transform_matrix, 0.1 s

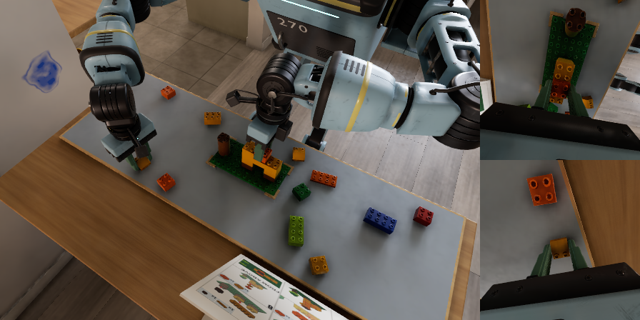R 642 -201 29, 0 -1 -100, 99 -16 0, 33. L 494 70 98, 6 -5 -100, -100 0 -6, 30. Base. Camera 877 240 660, -49 -29 -82, -53 85 1
right matrix: 0.157 0.988 -0.004 0.642 0.988 -0.157 -0.008 -0.201 -0.009 -0.003 -1.000 0.029; gripper: 0.033
left matrix: -0.004 -0.998 0.061 0.494 -0.999 0.001 -0.052 0.070 0.052 -0.061 -0.997 0.098; gripper: 0.030
base: 0.000 0.000 0.000

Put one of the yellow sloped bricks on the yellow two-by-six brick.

right matrix: 0.157 0.988 -0.004 0.642 0.988 -0.157 -0.008 -0.201 -0.009 -0.003 -1.000 0.028; gripper: 0.000
left matrix: -0.004 -0.999 0.053 0.496 -0.999 0.001 -0.049 0.068 0.049 -0.053 -0.997 0.094; gripper: 0.000
